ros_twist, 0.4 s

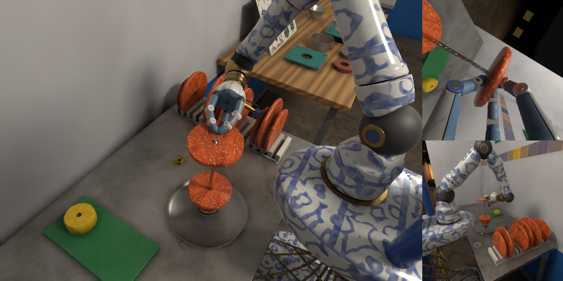R 386 125 321, -27 94 -20, -4 20 98, 6, tips 0 -19 147, 6 4 146, -5 4 146. Base. Camera 173 558 767, 33 -62 -71, -85 -53 7

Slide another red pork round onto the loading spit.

twist: {linear: {x: 0.000, y: -0.001, z: -0.002}, angular: {x: 0.00, y: 0.00, z: 0.00}}
gripper: {position: 0.012}
thumb: {thumb_x: 0.000, thumb_y: -0.012, thumb_z: 0.000}
index: {index_x: 0.012, index_y: 0.007, index_z: 0.000}
middle: {middle_x: -0.012, middle_y: 0.007, middle_z: 0.000}
cmd_vel: {linear: {x: 0.000, y: 0.000}, angular: {z: 0.000}}
